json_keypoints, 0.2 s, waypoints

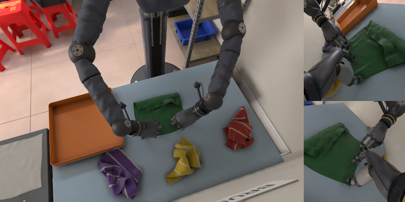R 576 -226 28, 0 0 -100, 0 100 0, 54, tips 15 12 125, 24 82 126, 6 82 125, -10 40 66, -22 39 60. L 576 -68 28, 0 -1 -100, -1 100 -1, 54, tips 15 -12 124, 24 -82 126, 6 -81 126, -10 -40 66, -21 -39 60. Base. Camera 829 -262 847, -44 10 -89, 28 96 -3
{"right": {"points": [576.3, -226.1, 148.4, 576.2, -263.1, 28.3, 576.1, -188.6, 28.5], "thumb": [15.1, 12.2, 124.5], "index": [23.9, 81.6, 125.7], "middle": [6.4, 81.7, 125.2], "ring": [-9.7, 40.1, 66.1], "little": [-21.6, 39.0, 59.6]}, "left": {"points": [576.0, -66.8, 147.6, 576.3, -30.6, 27.3, 576.7, -104.8, 27.9], "thumb": [15.2, -12.2, 124.2], "index": [23.5, -81.5, 125.6], "middle": [6.3, -81.4, 125.7], "ring": [-10.0, -40.4, 66.3], "little": [-21.4, -39.2, 60.0]}, "base": [0.0, 0.0, 0.000]}

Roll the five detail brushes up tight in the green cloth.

{"right": {"points": [580.2, -226.3, 142.2, 580.4, -263.5, 22.2, 580.4, -188.9, 22.2], "thumb": [15.2, 11.9, 124.5], "index": [23.8, 81.8, 125.7], "middle": [6.4, 81.8, 125.1], "ring": [-9.7, 40.1, 66.2], "little": [-21.4, 39.0, 59.7]}, "left": {"points": [580.9, -66.4, 141.4, 581.5, -29.9, 21.2, 582.0, -104.4, 21.6], "thumb": [15.2, -11.6, 125.0], "index": [23.5, -81.7, 125.6], "middle": [6.2, -81.5, 125.7], "ring": [-10.1, -39.7, 65.9], "little": [-21.1, -39.2, 60.4]}}
